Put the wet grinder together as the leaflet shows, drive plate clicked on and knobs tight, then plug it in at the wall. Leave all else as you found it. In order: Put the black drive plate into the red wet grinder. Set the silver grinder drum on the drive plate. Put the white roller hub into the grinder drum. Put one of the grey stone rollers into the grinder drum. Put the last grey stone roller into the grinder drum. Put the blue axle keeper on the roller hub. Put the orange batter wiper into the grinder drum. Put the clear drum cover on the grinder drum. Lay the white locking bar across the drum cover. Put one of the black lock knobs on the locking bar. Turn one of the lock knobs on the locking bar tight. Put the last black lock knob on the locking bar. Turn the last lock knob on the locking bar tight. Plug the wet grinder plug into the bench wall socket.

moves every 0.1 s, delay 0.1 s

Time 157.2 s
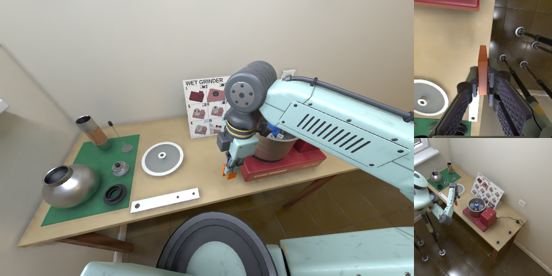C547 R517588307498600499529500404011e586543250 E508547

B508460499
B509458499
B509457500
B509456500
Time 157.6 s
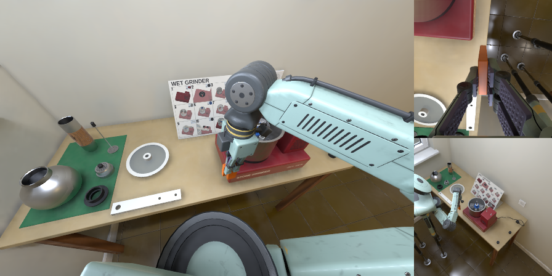C547 R517588307498600499529500404011e589543251 E508547

B510455500
B510455499
B510454499
B509454500
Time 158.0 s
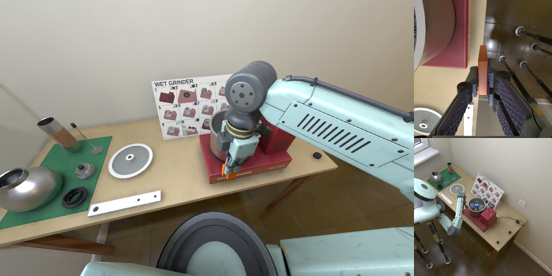C547 R517588307498600499529500404011e586543250 E508547

B509455500
B509456500
B509457499
B509457499
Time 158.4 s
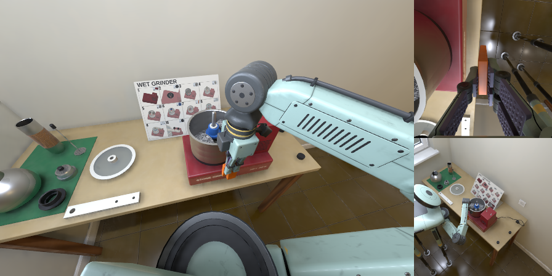C547 R517588307498600499529500404011e586543250 E508547

B509457500
B509458500
B509460500
B508462499
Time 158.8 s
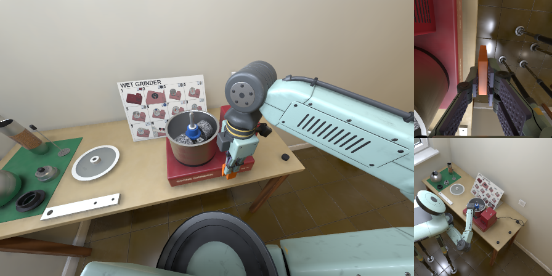C547 R517588307498600499529500404011e588543250 E508547

B507464499
B507465500
B507468500
B507469500
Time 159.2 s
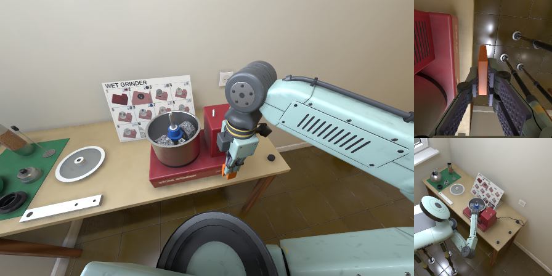C547 R517588307498600499529500404011e588543250 E508547

B506471500
B505475500
B505477499
B505480499
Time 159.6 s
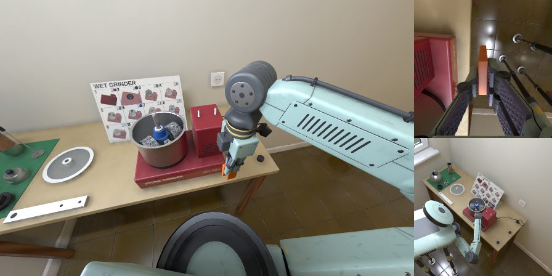C547 R517588307498600499529500404011e586543250 E508547

B504482500
B503485500
B502488500
B502490500
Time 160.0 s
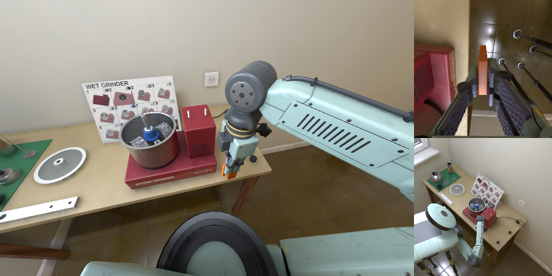C547 R517588307498600499529500404011e586543250 E508547

B501494500
B501497500
hold
hold
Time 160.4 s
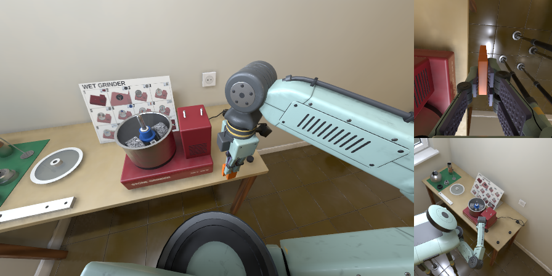C547 R517588307498600499529500404011e586543250 E508547

hold
R499497500500501500500
R495483502500506500500
R491468504500511500500
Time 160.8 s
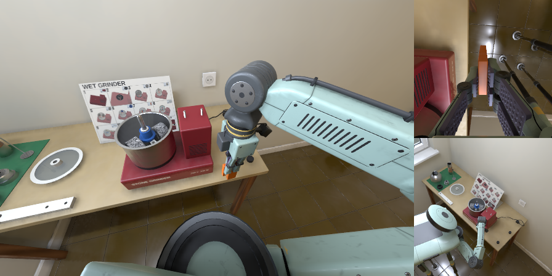C547 R517586307498600499527500404011e585541251 E508547

R487457505500514500500e490480517
R483452507500517500500e491487532
R479456509500518500500e489488539
R473462511499518500500e484483539
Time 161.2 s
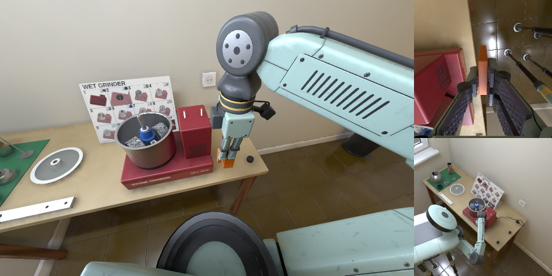C547 R511568310498600500505500400011e581534262 E508547

R466471513499519500500e478478537
R462479516500519500500e476481540
R460487517501517500500e476490546
R460493516501516501500e476498549
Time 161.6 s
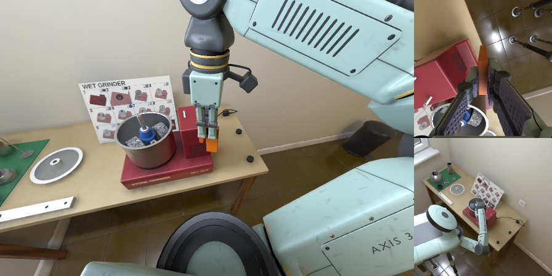C547 R496556316499600500477500403011e570526280 E508547

R462497515500514501500e475501545
R463500515500513501500e474502541
R459501517501514500500e468504544
R454502519501516500500e462506547
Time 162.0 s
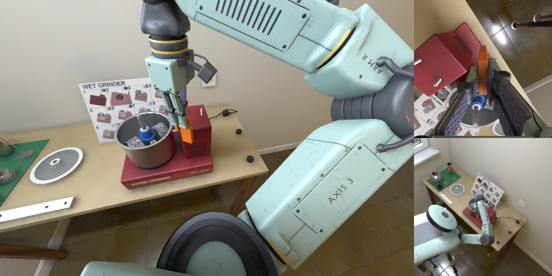C547 R481554322498600500459499409011e562526295 E508547

R452505520500517501500e459504541
R454508519501517501500e460506535
R462511515501514501500e468504524
R472512511501510501500e478505517
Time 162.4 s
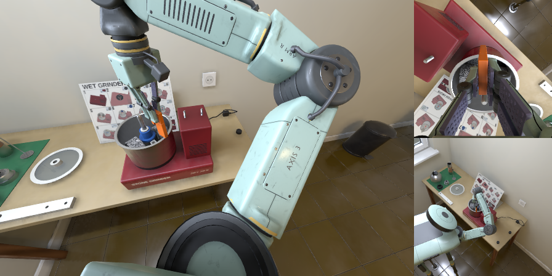C547 R459557331499600500436500424011e541528315 E508547

R485507506501506501500e488506511
hold
hold
R501500500
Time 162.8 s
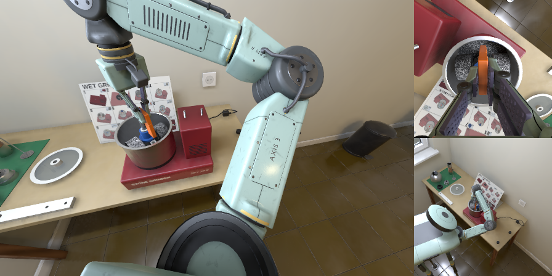C547 R453560333498600501430500429011e538529318 E508547

R500502500
R501509500
R501517500499500499500
R501526500
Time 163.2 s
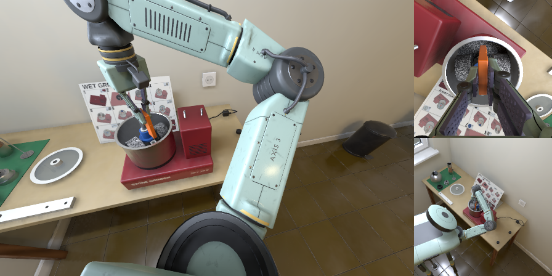C547 R453561333498600501430500429011e538530318 E508547

R500532500e506511504
R500532500
R500530500
R500525500
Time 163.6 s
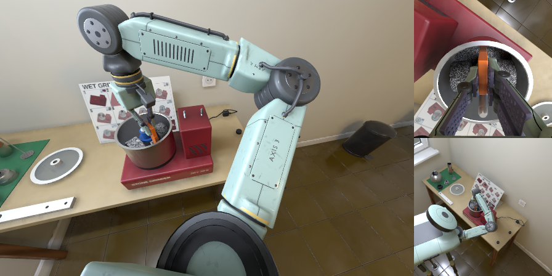C547 R453574334499600501430500429011e540535320 E508547

R500517500
R500508500
hold
hold
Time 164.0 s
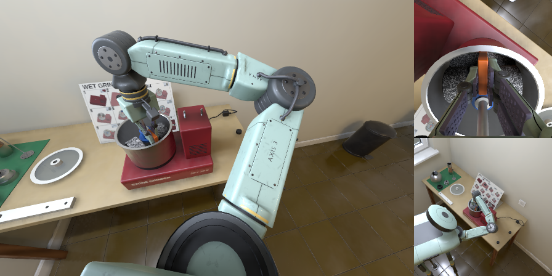C547 R453582334499600501430500429011e542539322 E508547

hold
R500501500
R500503500
R500505500
R500505500
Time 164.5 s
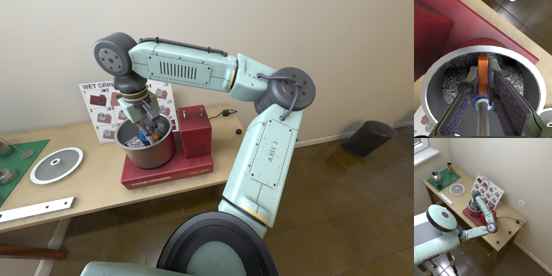C547 R453583334499600501430500429011e542540322 E508547

R500505500
R500505500
R500505500
R500505500e501498498
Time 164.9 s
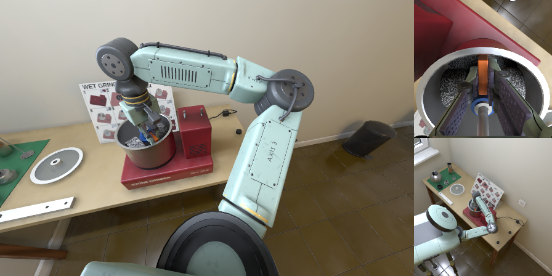C547 R453586333499600500430500429011e542541322 E508547

R500505500e501498498
R500504500e501501500
R500505500
R500505500
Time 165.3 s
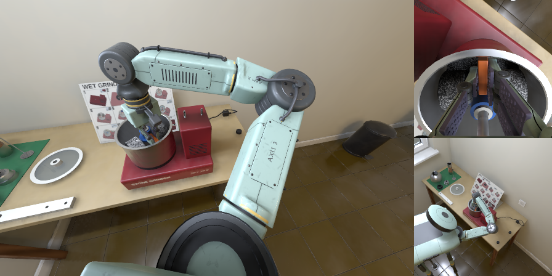C547 R453587334499600501430500429011e542541322 E508547

R500504500
hold
hold
R500500500
hold
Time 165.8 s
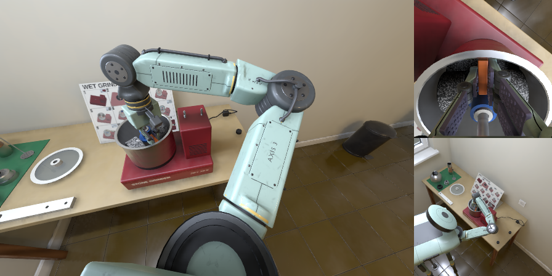C547 R453588334499600501430500429011e543541322 E508547

hold
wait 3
R500501500500500500511
hold
hold
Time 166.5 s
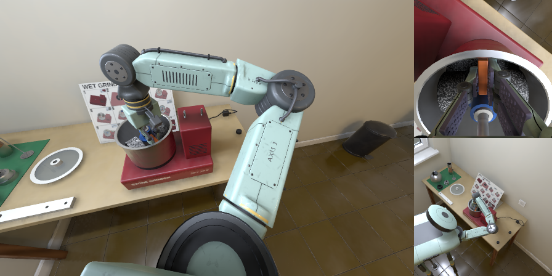C547 R453588334499600501430500429014e543541322 E508547

hold
hold
hold
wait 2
R500484500
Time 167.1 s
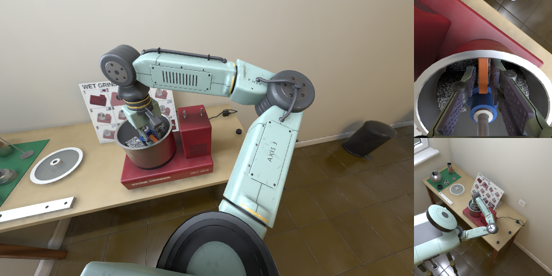C547 R453588334499600501430500429022e543541322 E508547

R500467500500500500536
R498458500
R495458500501497499500e487480496
R485463500501491498500e477480500
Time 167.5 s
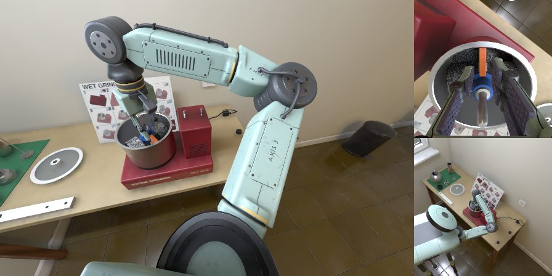C547 R453572334499600501431500427035e539535320 E508547

R475468500502486497500e466483505
R469475501503483497500e461486507
R468480502503482497500e461489507
R466485501503482497500e460492506
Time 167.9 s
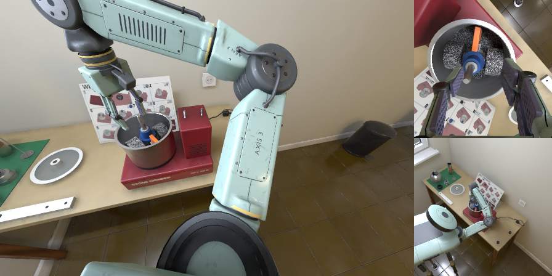C547 R440560334503600505451505413058e523529323 E508547

R465490501503482497500e460494505
R463492501503482497500e459496504
R463494501503482497500e460497502
R463496501503482497500e461499500
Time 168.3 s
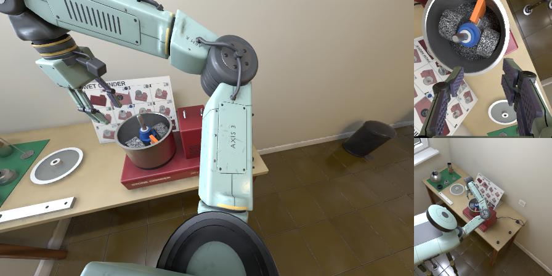C547 R426556334506599509473510404058e510527325 E508547

R463497502503482497500e461500499
R462498502503482498500e462500497
R462498501503483498500
R462498501503483498500
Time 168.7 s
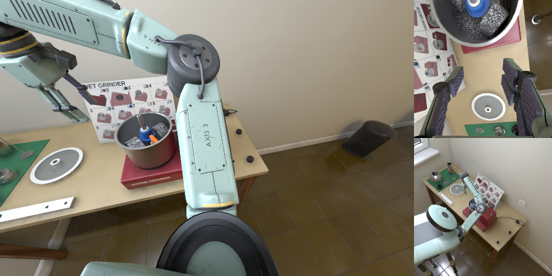C547 R410555335507599514501514401058e492526324 E508547

R461499501503482498500
R462500502503482497500e463502489
R461501502503482497500e463502487
R461501502503482498500e465503486
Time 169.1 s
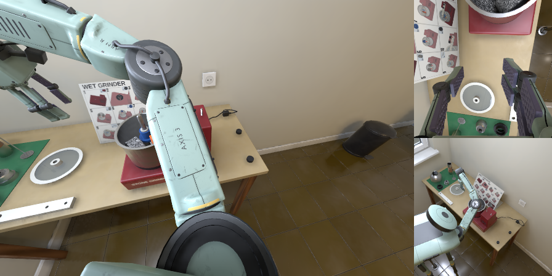C547 R393555336508598519528516405058e474528321 E508547

R462502502503482498500e466505485
R463504501503482498500e467506484
R464506501503482498500e469507483
R465507502504482498500
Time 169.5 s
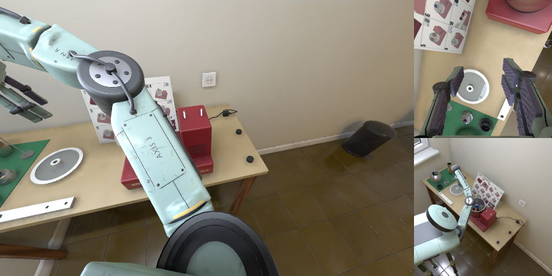C547 R375556336506597525556518419058e455531312 E508547

R466508502504482498500
R467510502503482498500
R469512502503482498500
R470514502503481498500
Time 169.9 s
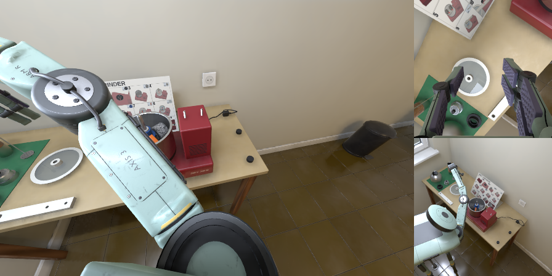C547 R360560337502595530576518438058e442535303 E508547

R472516502503482497500
R473519502503482497500
R474520502503482498500
R476522503503482498500
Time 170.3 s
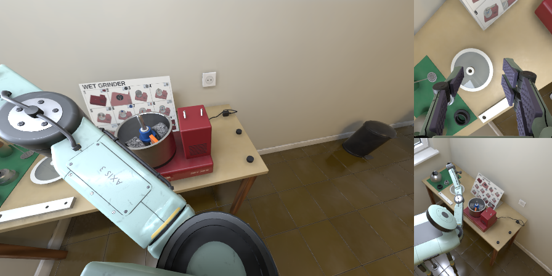C547 R350567337499594533590516459058e434539297 E508547

R478525502503482498500
R480528502503482498500
R482530502503482498500
R484532501503482497500e503512509
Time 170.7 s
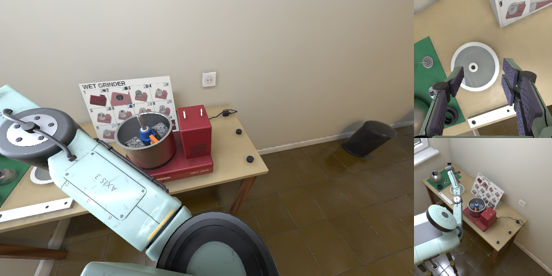C547 R340580338492593536599513489058e429547295 E508547

R486534501503482497500
R488535501502482497500
R488537501502482498500
R489537501502482498500
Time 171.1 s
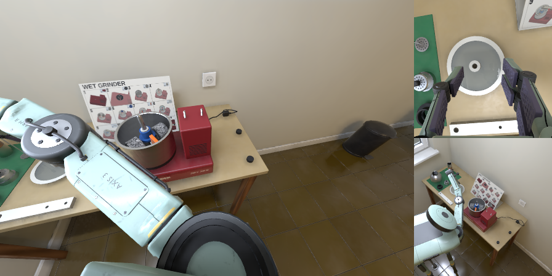C547 R335595338487592537598508516058e430554300 E508547

R489538500502482497500
R489537500502483497500
R489536500502483498500e499516505
R490533501502484498500e500514503
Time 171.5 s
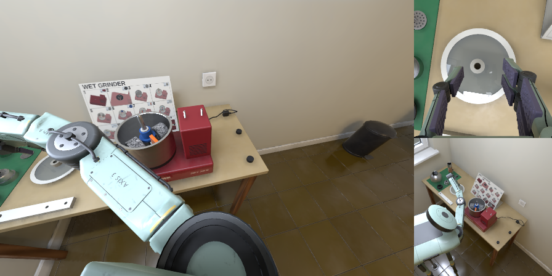C547 R330611338481592535591502542058e430562302 E508547

R492527501502487498500
R495516499501492499500
hold
hold
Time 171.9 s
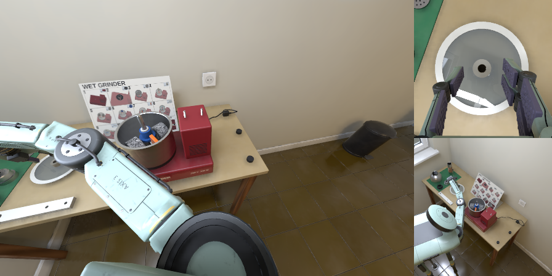C547 R327619338479591534584500554058e430566303 E508547

hold
hold
R498510501
R497519502
R497523502
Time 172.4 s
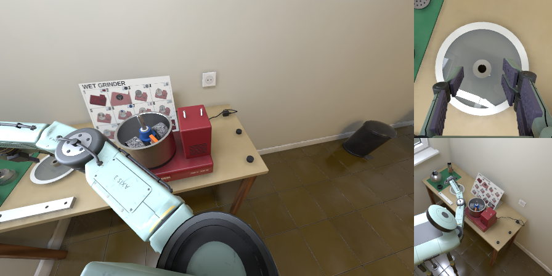C547 R327620339478591534584500554058e429566303 E508547

R498519503
R498514503
R498510502
hold
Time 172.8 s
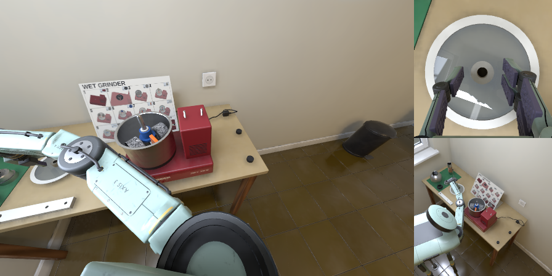C547 R326629340479592534585500553058e428572300 E508547

hold
hold
R500500500500500500465
hold
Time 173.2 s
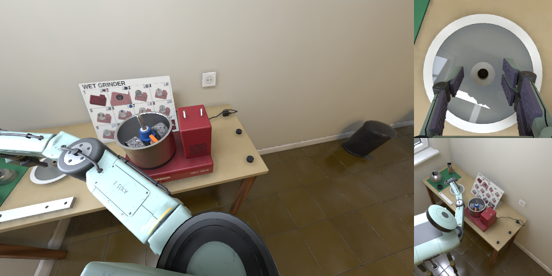C547 R326630340478591534584500554058e428572301 E508547

hold
hold
hold
hold
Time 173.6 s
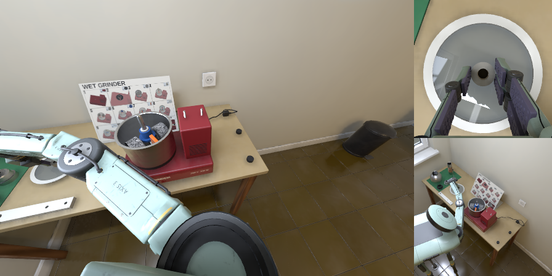C547 R326630340478591534584500554035e428572301 E508547

hold
hold
hold
hold
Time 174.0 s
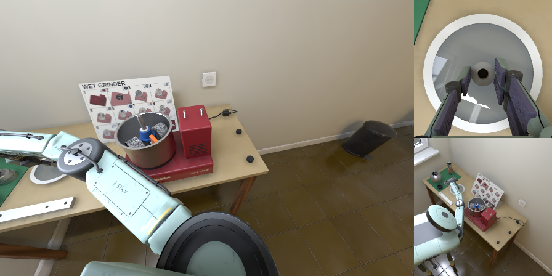C547 R326630340478591534584500554034e428572301 E508547

hold
hold
R501489500
R502476500
R504461500500499500500
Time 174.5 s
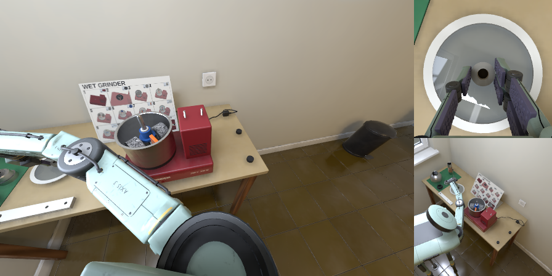C547 R326627340478591534584500554034e428570301 E508547

R508453500e509473507
R510449500500499500500e512471508
R511448501500498500500e510472506
R511447501e507472501
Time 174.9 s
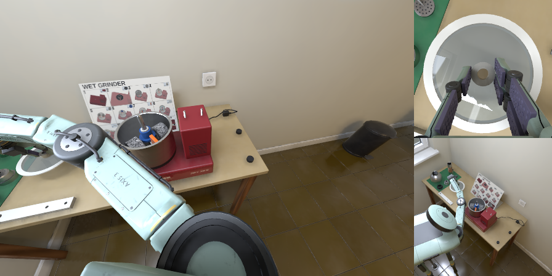C547 R329607340477591534583500555034e433558305 E508547

R511446500500499499500
R511447500500499500500
R511448500500498500500
R514448501
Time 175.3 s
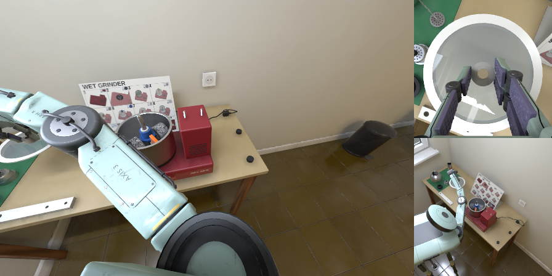C547 R334584340477591533582500557034e435547303 E508547

R517448500500498500500
R521450500e514473500
R526452501500498500500e519472504
R531456501500498499500e524479510
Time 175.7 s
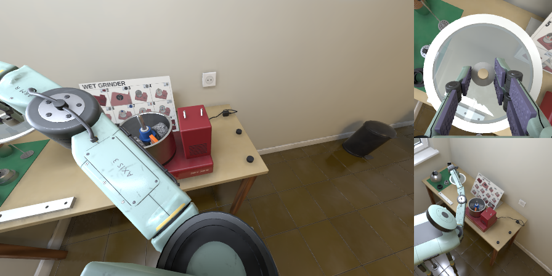C547 R341564340476591533581500559034e439539303 E508547

R536462501500498499500e528484517
R541467502e535489522
R546473502499499500500e538493525
R549480502499498500500
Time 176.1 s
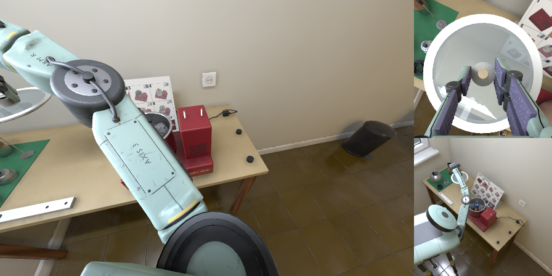C547 R356547340475591533579500561034e452531310 E508547

R551485502499498499500
R549491501
R546496501499499499500e543497517
R546499502500498499500
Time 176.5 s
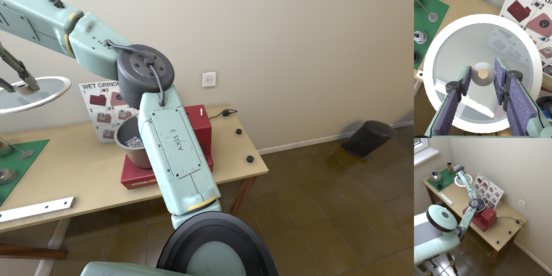C547 R380539341474591532577500563034e476529322 E508547

R550500502
R553502502499499500500
R554504502498498499500e549509511
R553505502499498499500e550508506
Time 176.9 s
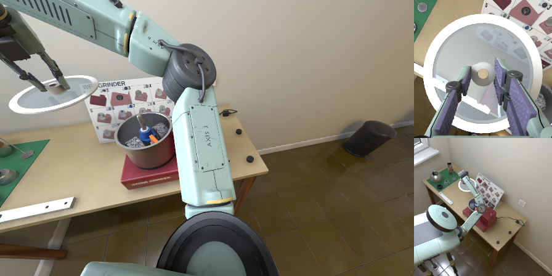C547 R400539341473591532576499565034e493531327 E508547

R554507502e553507502
R553511501499499499500e551512501
R552516501499498499500e550520502
R547523502499498500500e547524500
